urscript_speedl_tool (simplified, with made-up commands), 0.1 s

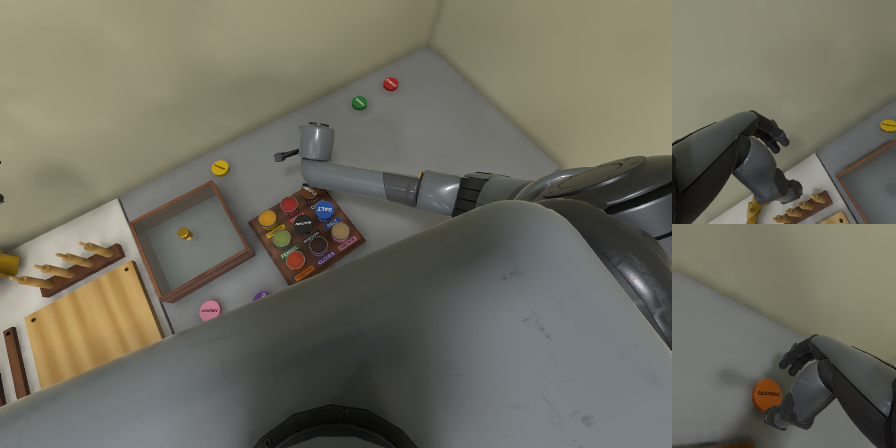R -73 694 486, 1 100 2, -17 -1 98, 59, tips 17 9 124, 27 84 125, 6 85 125, -13 40 67. L -533 379 221, 1 100 1, 56 1 -83, 53, tips 17 -12 124, 27 -81 125, 6 -81 125, -13 -41 66. Base. Head -23 69. Camera 749, 0 93 36, 100 0 0

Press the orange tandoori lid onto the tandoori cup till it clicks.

right: speedl(in_tool([0.006, -0.008, 0.122, 0.00, 0.00, 0.00]), a=5)
right: rq_move(97)
right: set_thumb([0.000, 0.000, 0.000])
right: set_index([0.000, 0.000, 0.000])
right: set_middle([0.000, 0.000, 0.000])
right: set_ring([0.000, 0.000, 0.000])
left: speedl(in_tool([0.000, 0.000, 0.000, 0.00, 0.00, 0.00]), a=5)
left: rq_move(115)
left: set_thumb([0.000, 0.000, 0.000])
left: set_index([0.000, 0.000, 0.000])
left: set_middle([0.000, 0.000, 0.000])
left: set_ring([0.000, 0.000, 0.000])
set_base([0.000, 0.000, 0.00])
set_head([0.00, 0.00])
